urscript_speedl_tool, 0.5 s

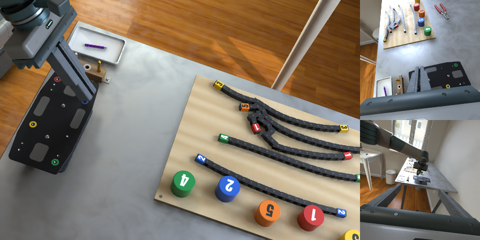R -464 597 702, 87 30 -40, -38 -12 -92, 128. L -25 757 527, 54 82 -19, -34 1 -94, 4. Camera 839, 16 83 53, 98 -19 0

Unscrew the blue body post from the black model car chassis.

speedl(in_tool([0.000, 0.001, -0.001, 0.00, 0.00, 0.00]), a=5) # right
rq_move(0) # right
speedl(in_tool([0.001, -0.001, 0.000, -0.10, 0.00, 0.14]), a=5) # left
rq_move(224) # left
